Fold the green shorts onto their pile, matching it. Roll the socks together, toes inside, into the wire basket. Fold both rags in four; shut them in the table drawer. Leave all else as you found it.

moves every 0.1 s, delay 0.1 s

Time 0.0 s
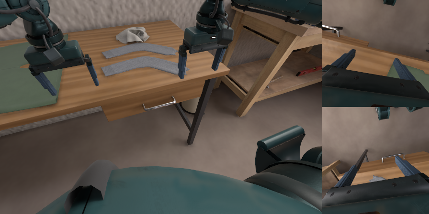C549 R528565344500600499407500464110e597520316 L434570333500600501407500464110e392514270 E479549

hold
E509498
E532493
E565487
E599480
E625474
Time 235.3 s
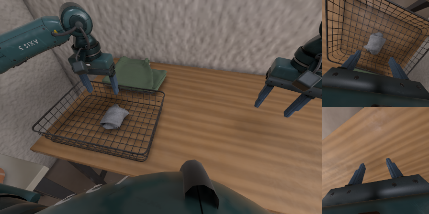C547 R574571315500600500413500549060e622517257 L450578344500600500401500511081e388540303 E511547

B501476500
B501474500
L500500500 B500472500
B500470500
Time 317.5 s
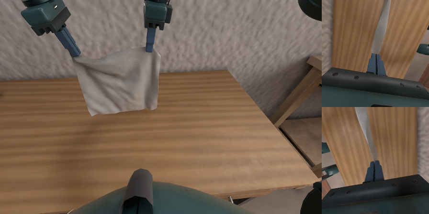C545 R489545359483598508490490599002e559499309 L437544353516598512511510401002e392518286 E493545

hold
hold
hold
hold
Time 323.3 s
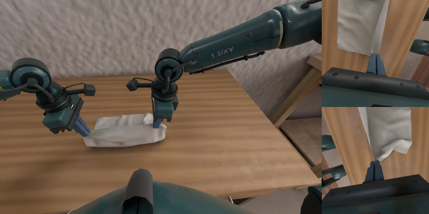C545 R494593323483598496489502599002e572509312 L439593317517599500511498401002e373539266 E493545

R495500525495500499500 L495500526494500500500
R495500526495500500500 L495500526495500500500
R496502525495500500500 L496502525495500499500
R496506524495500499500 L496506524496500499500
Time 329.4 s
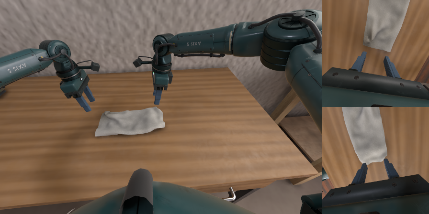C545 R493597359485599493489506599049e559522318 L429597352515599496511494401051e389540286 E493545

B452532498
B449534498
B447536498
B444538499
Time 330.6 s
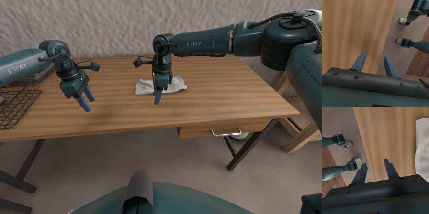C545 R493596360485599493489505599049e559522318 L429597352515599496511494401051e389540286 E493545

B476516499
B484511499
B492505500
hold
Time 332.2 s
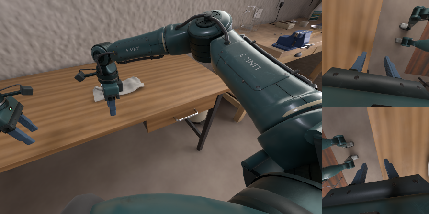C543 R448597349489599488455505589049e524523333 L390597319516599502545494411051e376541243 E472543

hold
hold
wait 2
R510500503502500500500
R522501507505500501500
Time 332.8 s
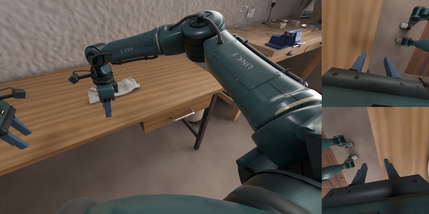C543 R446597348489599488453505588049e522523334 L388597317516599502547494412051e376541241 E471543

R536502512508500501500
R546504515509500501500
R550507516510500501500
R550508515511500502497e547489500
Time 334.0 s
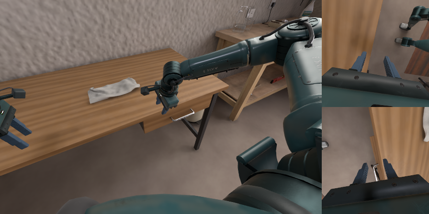C543 R501608364483594530455466582043e579527331 L388597317516599502547494412051e376541241 E471543

R546520510512501506500
R545522509512500506500e542523468 Le500500499
R544525509513501506500e535520468
R540526509512501506500e526515472
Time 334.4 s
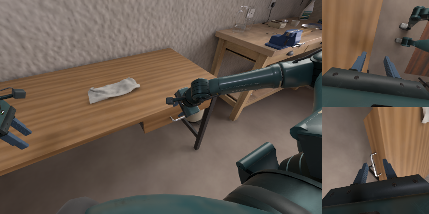C543 R521616368475586545459448575043e598536319 L388597317516599502547494412051e376541241 E471543

R524516506507500504500e515511483 Le501499500
R509506502503500501500e506508491
Re502507495
R500500500
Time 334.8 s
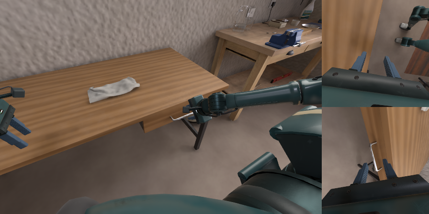C543 R532623371471578555463438569043e606541311 L388596317516599502547494412051e376540241 E471543

Re501507496
hold
Re502506496
R499498501
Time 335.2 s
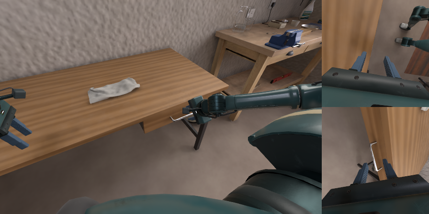C543 R532624370471579555463438569043e607544310 L388597317516599502547494412051e376540241 E471543

Re503507495
hold
Re502507496
hold
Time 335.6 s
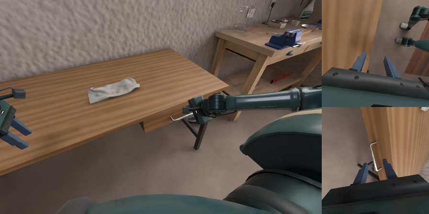C543 R532624370471579555463438569043e607547309 L388597317516599502547494412051e376540241 E471543

Re501509496
hold
Re502509495
hold
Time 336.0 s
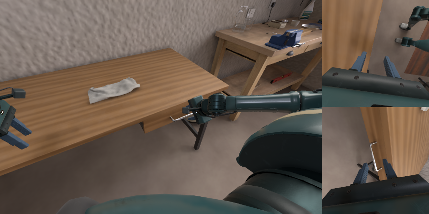C543 R532624370471579555463438569043e608549307 L388597317516599502547494412051e376540241 E471543

R500501499500499499500e501510495
Re501512494
R500500500e501514493
R499499501e502513493
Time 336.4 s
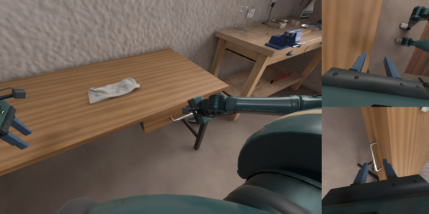C543 R532624370471579555462438569043e609554305 L388597317516599502547494412051e376540241 E471543

Re501516492
Re500520490
Re499522489
Re498524487
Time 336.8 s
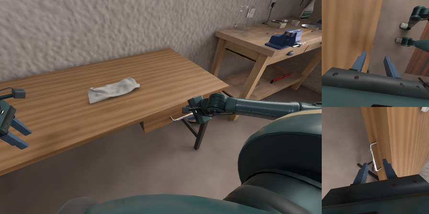C543 R531623371471578555463438569043e609560302 L388597317516599502547494412051e376540241 E471543

Re496528485
Re493531484
Re490534483
Re487535482
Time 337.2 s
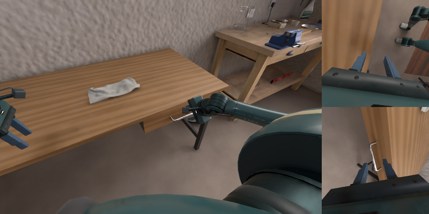C543 R532623371471579555463438569043e607571296 L388597317516599502547494412051e376540241 E471543

R501503501501500501497e486534481
R510515508505500503500e492525477
R518527515509500505500
R514528519509501504500
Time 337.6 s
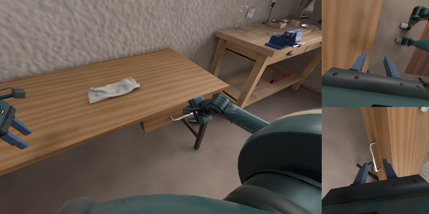C543 R533626372469577557464436567043e603584288 L388597317516599502547494412051e376540241 E471543

R504521518506501503500
R499510512
hold
hold
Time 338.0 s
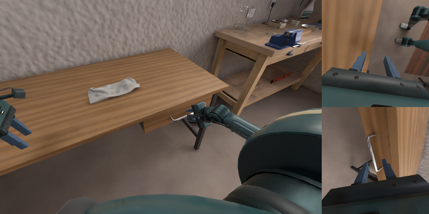C543 R537635378466570563467428562040e600588285 L388597317516599502547494412051e376540241 E471543

R500500500
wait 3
R498503502
R497508504500500500497
R496513507
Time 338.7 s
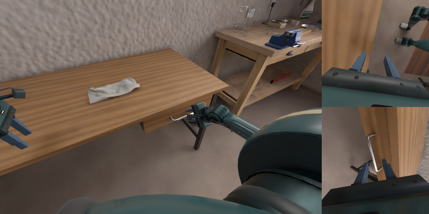C543 R536635379467570563467428562040e600588285 L388597317516599502547494412051e376540241 E471543

R495516509
R495516511
R494516511500500500496
R493516512
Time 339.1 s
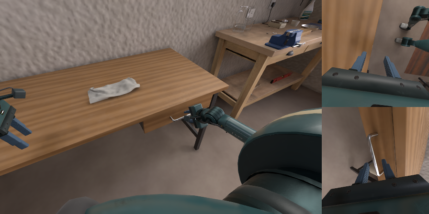C543 R534641382467570563467428562037e596591288 L388597317516599502547494412051e376540241 E471543

R494514513
R495511511
R496508508
hold
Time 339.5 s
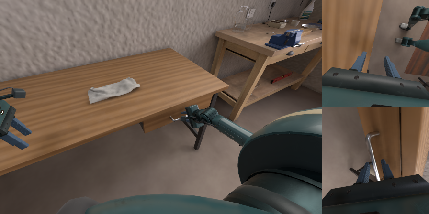C543 R532647387466570563467428562033e590594291 L388597317516599502547494412051e376540241 E471543

hold
hold
R500500500500500500467
hold
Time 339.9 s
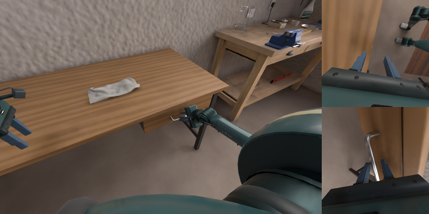C543 R531648388466570563467428561032e589594292 L388597317516599502547494412051e376540241 E471543

hold
hold
hold
hold
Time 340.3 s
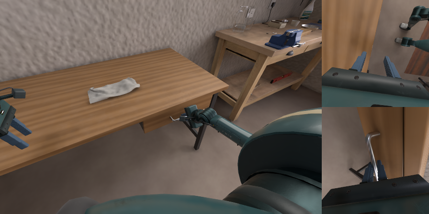C543 R531649388467570563467429562012e589594292 L388597317516599502547494412051e376540241 E471543

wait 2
R500499500
R501499499
R502499497
R503499495
R503499494
R503499494
R503499494
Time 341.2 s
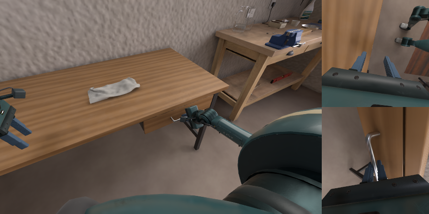C543 R532649387466570563467428562012e590594291 L388597317516599502547494412051e376540241 E471543

R503499494
R503499494
R503499495
hold
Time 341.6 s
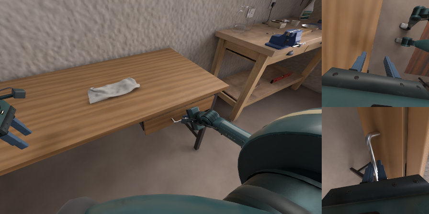C543 R533649385466570563467428561012e592594289 L388597317516599502547494412051e376540241 E471543

hold
hold
R502499496
R505499491
R508500484
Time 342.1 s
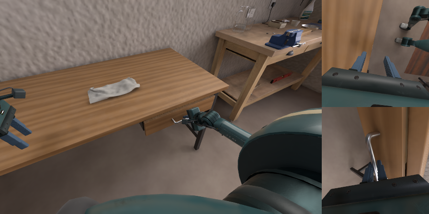C543 R533649384466570563467428561012e592594288 L388597317516599502547494412051e376540241 E471543

R511500478
R513500474
R513500474
R513500474
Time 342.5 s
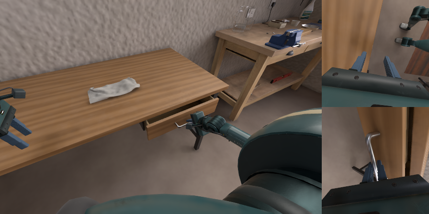C543 R538649375466570564467428561012e598592281 L388597317516599502547494412051e376540241 E471543

R513500474
R513501474
R512501474
R512501474
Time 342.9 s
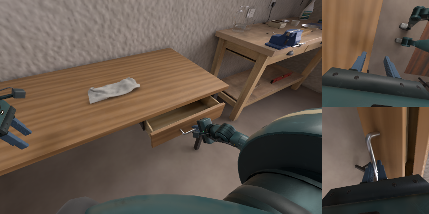C543 R544648365467569564467428561012e604589272 L388597317516599502547494412051e376540241 E471543

R513501474
R513501474
R512502474
R511502477
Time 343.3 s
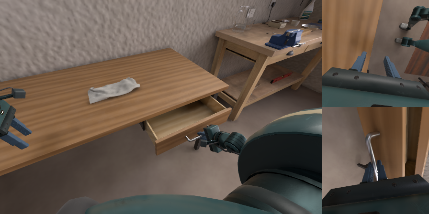C543 R549648354467569564467428561012e608584262 L388597317516599502547494412051e376540241 E471543

R508502481
R505502488
hold
hold
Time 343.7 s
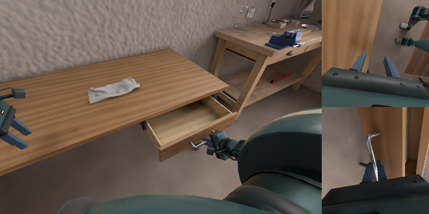C543 R553648347467569564468428561012e610581255 L388597317516599502547494412051e376540241 E471543

hold
R500502497
R501502495
R502502494499499500500
R502502493
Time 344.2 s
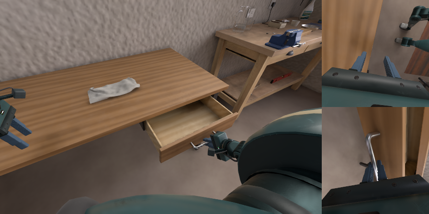C543 R554648346467569564467428561012e610581254 L388597317516599502547494412051e376540241 E471543

R502502493
R502502493
R502502493
R502502494
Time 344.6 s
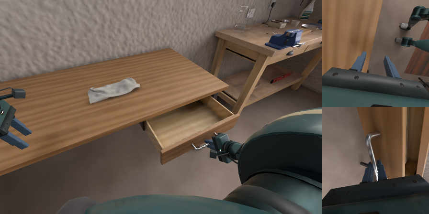C543 R555648344466569564467428561012e611579252 L388597317516599502547494412051e376540241 E471543

R502502494
R502502493
R503502493
R502502493
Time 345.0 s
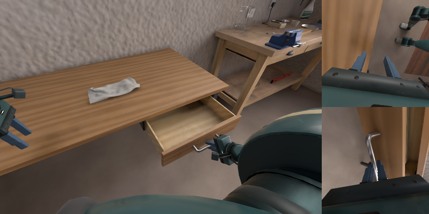C543 R556648342466569564467428561012e612578251 L388597317516599502547494412051e376540241 E471543

R502502493
R502502493
R503502493
R503502493
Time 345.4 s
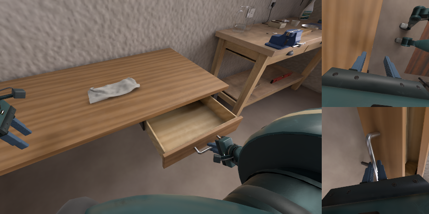C543 R557648339466569564467428561012e612577249 L388597317516599502547494412051e376540241 E471543

R503502494
R502502494
R503502494
R503502493
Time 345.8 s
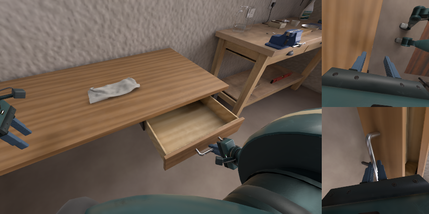C543 R559648337466569564467428561012e612575247 L388597317516599502547494412051e376540241 E471543

R503502493
R503502494
R503502494
R503502494
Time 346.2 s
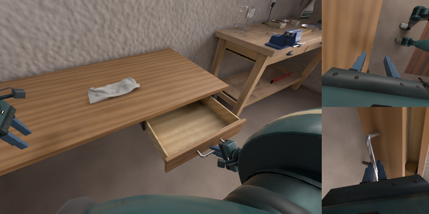C543 R560648335466569564467428561012e613574245 L388597317516599502547494412051e376540241 E471543

R503502493
R503502493
R503502493
R503502494
